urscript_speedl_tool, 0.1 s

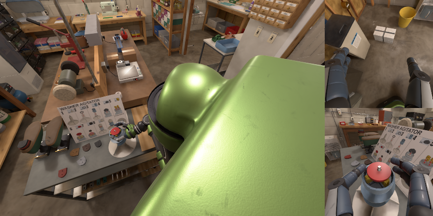R -302 695 396, -95 24 19, 16 -15 98, 58, tips 0 -39 145, 12 34 146, -12 39 147. L -445 789 -599, -48 74 -48, -55 18 82, 126, tips 0 75 145, 12 -74 147, -12 -74 147. Base. Head -66 50. Camera 909, 0 76 64, 100 0 0

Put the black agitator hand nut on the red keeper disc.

speedl(in_tool([0.000, 0.000, 0.000, 0.00, 0.00, 0.00]), a=5) # right
rq_move(128) # right
set_thumb([0.000, 0.000, 0.000]) # right
set_index([0.000, 0.000, 0.000]) # right
set_middle([0.000, 0.000, 0.000]) # right
speedl(in_tool([0.000, 0.000, 0.000, 0.00, 0.00, 0.00]), a=5) # left
rq_move(0) # left
set_thumb([0.000, 0.000, 0.000]) # left
set_index([0.000, 0.000, 0.000]) # left
set_middle([0.000, 0.000, 0.000]) # left
set_base([0.000, 0.000, 0.00])
set_head([0.00, 0.00])
